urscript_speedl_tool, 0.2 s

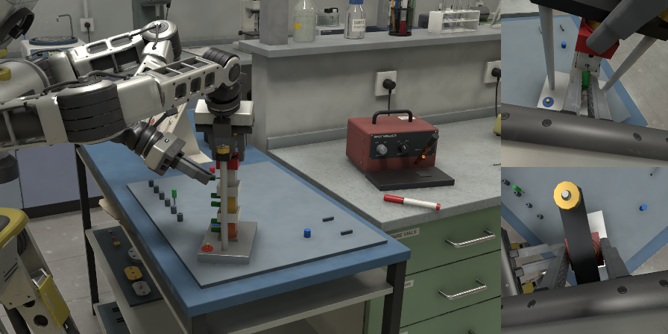R -45 384 1128, 5 92 38, 99 0 -12, 44. L -95 438 1136, 85 51 -12, -13 -2 -99, 10. Base. Camera 607, 0 34 94, 100 0 0

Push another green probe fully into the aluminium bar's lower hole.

speedl(in_tool([0.000, 0.000, 0.000, 0.00, 0.00, 0.00]), a=5) # right
rq_move(174) # right
speedl(in_tool([0.020, -0.002, 0.035, 0.00, 0.00, 0.00]), a=5) # left
rq_move(241) # left
set_base([0.000, 0.000, 0.00])
